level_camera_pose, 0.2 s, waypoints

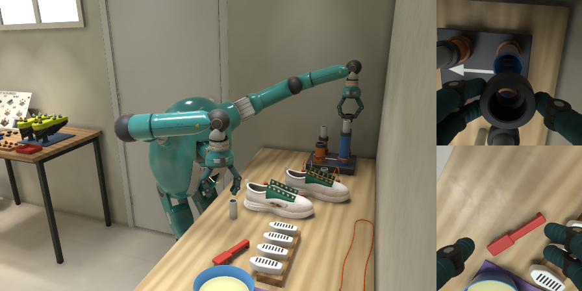R -7 505 1018, 1 100 1, 97 -1 23, 64, tips 0 -41 146, 12 40 147, -12 40 147. L 641 443 1698, 0 100 1, 92 0 -38, 42, tips 0 30 145, 12 -29 146, -12 -29 147. Base. Camera 710, -1 32 95, 100 3 0
R498626504501600501597499523064t500500500i500500500m500500500 L660611675500600501592500462042t500500500i500500500m500500500 B500500500

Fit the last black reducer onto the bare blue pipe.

R498626504501600501597499523065 L660615676500600501591500459027t500487496i500510498m500511498
